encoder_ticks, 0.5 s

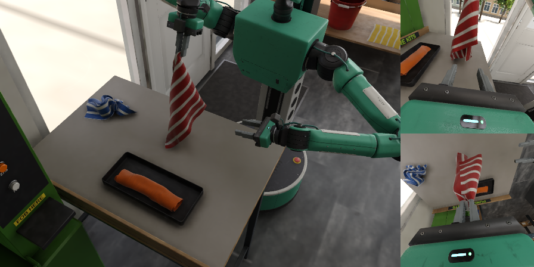R joints 134 39 -92 105 -68 96 -116, 509 -148 1230, 34 3 -94, -7 100 1, 10. L joints 64 65 -69 125 -47 32 -55, 483 105 991, 11 -96 -26, -99 -12 0, 50. Torso joints 536. Base. Camera 1279 500 1941, -54 -39 -75, -59 81 0
3568,2491,1004,3244,1274,3139,723,10,2781,2788,1267,3468,1509,2413,1419,50,536,0,0,2048

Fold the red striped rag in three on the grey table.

3579,2490,994,3241,1280,3135,866,5,2781,2788,1268,3468,1509,2413,1419,50,536,0,0,2048
